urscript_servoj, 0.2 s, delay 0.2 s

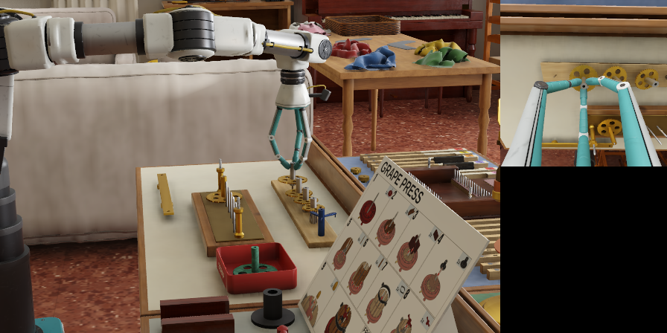R joints 101 17 -109 48 -75 79 -23, 727 -85 86, 0 0 -100, -60 -80 0, 9, tips 0 -10 199, 10 6 200, -10 6 200. Torso joints 258. Camera 84 -1964 616, 26 93 -26, 96 -28 -2
servoj([1.7597, 0.2959, -1.9075, 0.8439, -1.3133, 1.3770, -0.4087])
rq_move(241)
set_thumb([0.000, -0.010, 0.199])
set_index([0.010, 0.006, 0.200])
set_middle([-0.010, 0.006, 0.200])
set_torso([0.258])

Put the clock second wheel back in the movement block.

servoj([1.8618, 0.3575, -1.9223, 0.9613, -1.2765, 1.4247, -0.3668])
rq_move(255)
set_thumb([0.000, -0.003, 0.197])
set_index([0.000, 0.000, 0.196])
set_middle([-0.001, 0.001, 0.197])
set_torso([0.257])
